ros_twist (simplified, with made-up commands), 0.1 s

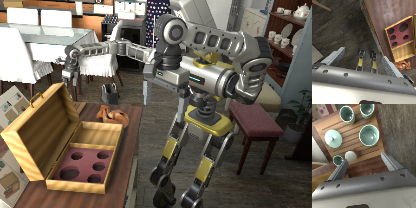R 388 -600 156, 9 -16 -98, -83 -55 2, 98. L 513 168 411, 0 0 -100, 0 -100 0, 110. Base. Camera 941 513 726, -66 -57 -48, -68 73 6

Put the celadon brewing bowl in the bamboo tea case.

right_twist: {linear: {x: 0.025, y: -0.197, z: -0.146}, angular: {x: -0.03, y: -0.10, z: -0.48}}
right_gripper: {position: 0.098}
left_twist: {linear: {x: 0.000, y: 0.000, z: 0.000}, angular: {x: 0.00, y: 0.00, z: 0.00}}
left_gripper: {position: 0.110}
cmd_vel: {linear: {x: 0.000, y: 0.000}, angular: {z: 0.00}}
